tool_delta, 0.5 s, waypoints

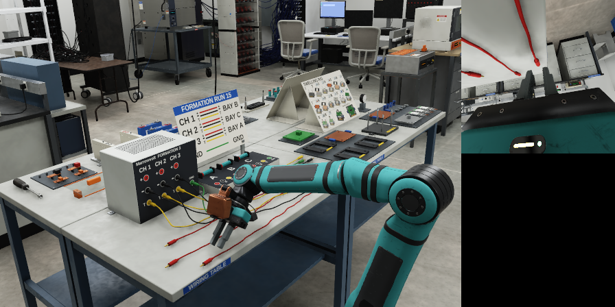R -75 745 1216, -48 67 -57, 76 0 -65, 20. Camera 795, -2 35 94, 100 5 0

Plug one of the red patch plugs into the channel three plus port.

R491500530501500501500
